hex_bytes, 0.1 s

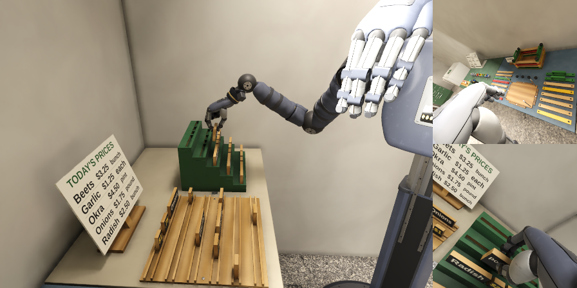R -17 393 1027, -13 99 4, -99 -13 8, 7, tips 15 35 124, 23 58 125, 7 57 126, -11 43 56, -22 42 51. L 202 97 361, 0 100 0, 72 0 69, 96, tips 15 12 123, 21 -106 124, 4 -106 125, -13 -107 122, -28 -104 102. Base. Camera 633, -1 41 91, 100 3 0

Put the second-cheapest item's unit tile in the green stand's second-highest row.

6D783B81A77A7D580CFFF800800800800800800800800800800800800800800800800800800800800800000800800800800800800800800800800800800800800800800800800
